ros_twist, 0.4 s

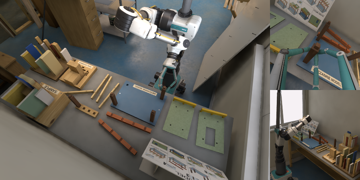R 457 78 134, 79 15 -59, 16 -99 -3, 16, tips 0 -23 199, 6 8 196, -6 8 196. Base. Camera 945 200 927, -43 -30 -85, -51 86 -5

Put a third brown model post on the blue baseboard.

twist: {linear: {x: -0.001, y: 0.000, z: -0.001}, angular: {x: 0.00, y: 0.00, z: 0.00}}
gripper: {position: 0.020}
thumb: {thumb_x: 0.000, thumb_y: -0.047, thumb_z: 0.011}
index: {index_x: 0.018, index_y: 0.035, index_z: 0.010}
middle: {middle_x: -0.016, middle_y: 0.030, middle_z: 0.010}
cmd_vel: {linear: {x: 0.000, y: 0.000}, angular: {z: 0.000}}
